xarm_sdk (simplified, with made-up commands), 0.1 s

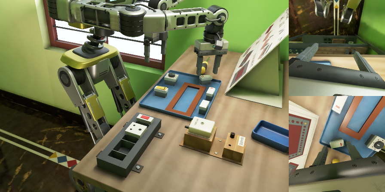R 527 52 58, 0 0 -100, -62 -78 1, 58. L 280 60 56, 0 0 -100, 0 100 0, 110. Camera 870 -801 470, -51 69 -51, 79 61 2
right.set_servo_cartesian([527.4, 52.0, 58.5, 179.7, -0.1, -38.6])
right.set_gripper_position(446)
left.set_servo_cartesian([280.0, 59.5, 56.2, -179.9, 0.0, -180.0])
left.set_gripper_position(850)

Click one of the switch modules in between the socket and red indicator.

right.set_servo_cartesian([527.1, 52.0, 44.1, 179.7, 0.0, -38.6])
left.set_servo_cartesian([279.7, 59.6, 56.3, -179.9, 0.1, -180.0])
